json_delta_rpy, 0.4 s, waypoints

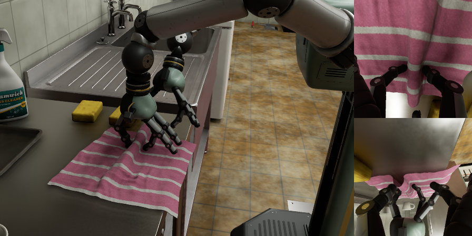R 541 327 56, 13 58 -81, -98 19 -2, 68, tips 0 -43 145, 23 103 129, 0 42 146, -23 102 129. L 581 416 23, 0 2 -100, 99 -11 -1, 30, tips 0 28 144, 23 -102 129, 0 -20 146, -23 -102 129. Camera 381 1247 529, 11 -89 -45, -99 -14 4

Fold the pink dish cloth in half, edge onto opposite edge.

{"right": {"position": {"x": 0.3, "y": 0.2, "z": -0.2}, "thumb": {"thumb_x": 0.0, "thumb_y": -0.4, "thumb_z": 0.0}, "middle": {"middle_x": 0.0, "middle_y": 0.4, "middle_z": 0.1}, "ring": {"ring_x": 0.0, "ring_y": 0.3, "ring_z": -0.3}}, "left": {"position": {"x": -2.3, "y": 0.9, "z": -5.2}, "rotation": {"roll": 0.0, "pitch": 0.7, "yaw": 0.1}, "grip": 0.15, "thumb": {"thumb_x": 0.0, "thumb_y": -5.5, "thumb_z": 0.0}, "index": {"index_x": 0.0, "index_y": -0.8, "index_z": 0.3}, "middle": {"middle_x": 0.0, "middle_y": 6.2, "middle_z": 0.1}, "ring": {"ring_x": 0.0, "ring_y": -0.8, "ring_z": 0.3}}}
